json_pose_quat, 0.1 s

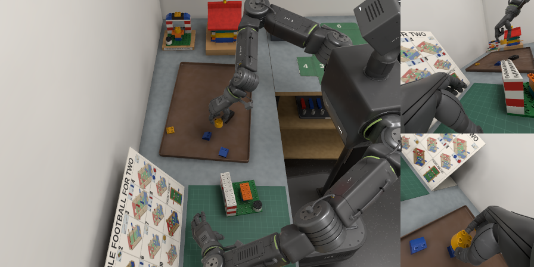R 489 -135 148, 0 0 -100, 100 6 0, 16, tips 13 19 104, 12 58 105, 5 38 53, -8 34 48, -18 35 43. L 577 228 66, -28 -51 -81, -56 78 -30, 81, tips 13 10 103, 18 -89 104, 3 -90 105, -11 -90 102, -24 -88 86. Base. Camera 626 634 1093, -5 -61 -79, -99 14 -5
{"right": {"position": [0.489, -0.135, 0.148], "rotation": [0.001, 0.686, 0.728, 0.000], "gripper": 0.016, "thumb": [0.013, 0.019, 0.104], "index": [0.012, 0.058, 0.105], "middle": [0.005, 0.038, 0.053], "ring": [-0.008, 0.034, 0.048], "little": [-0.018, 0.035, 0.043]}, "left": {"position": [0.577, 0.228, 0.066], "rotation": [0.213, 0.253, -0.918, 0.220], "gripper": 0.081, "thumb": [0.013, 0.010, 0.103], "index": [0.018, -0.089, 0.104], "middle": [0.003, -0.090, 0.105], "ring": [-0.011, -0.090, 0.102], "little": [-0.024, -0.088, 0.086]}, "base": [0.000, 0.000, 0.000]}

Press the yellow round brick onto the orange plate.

{"right": {"position": [0.476, -0.069, 0.147], "rotation": [0.001, 0.690, 0.724, -0.002], "gripper": 0.001, "thumb": [0.014, 0.032, 0.101], "index": [0.014, 0.045, 0.102], "middle": [0.005, 0.037, 0.053], "ring": [-0.008, 0.035, 0.047]}}
